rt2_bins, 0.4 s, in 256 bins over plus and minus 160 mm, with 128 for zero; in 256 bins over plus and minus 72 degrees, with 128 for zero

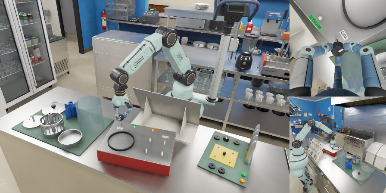R 468 -240 154, 0 1 -100, 59 -81 0, 26, tips 0 -20 145, 18 11 145, -18 11 145. Base. Camera 1302 254 852, -80 -33 -50, -40 91 3

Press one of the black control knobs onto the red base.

0 126 128 122 128 128 128 235 128 128 128 128 128 127 128 127 128 128 128 128
